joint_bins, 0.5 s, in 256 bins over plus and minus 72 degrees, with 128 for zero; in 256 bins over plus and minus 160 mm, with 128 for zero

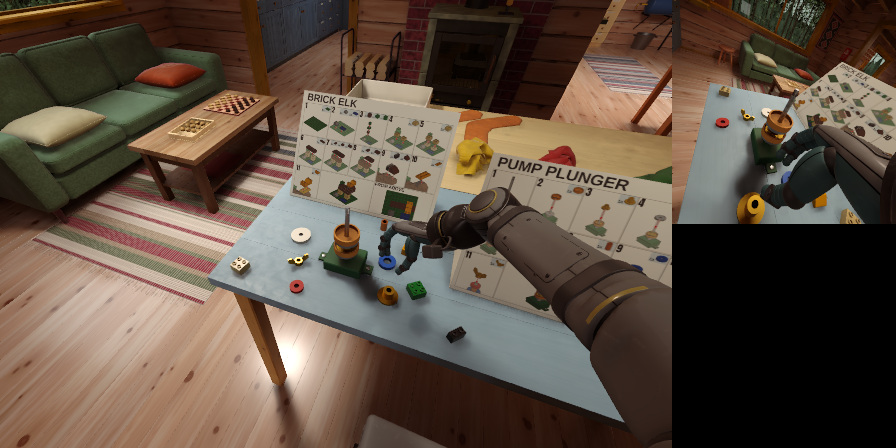R joints -68 -5 -49 113 38 49 -43, 389 222 900, -23 22 -95, 68 74 0, 35, tips 13 15 105, 20 63 105, 5 63 105. Torso joints 366. Base. Head 22 44. Camera 16 189 1342, 67 27 -69, 37 -93 0

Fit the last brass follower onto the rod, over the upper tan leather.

130 137 127 135 145 124 108 110 128 128 128 128 128 128 128 128 128 128 128 128 128 128 128
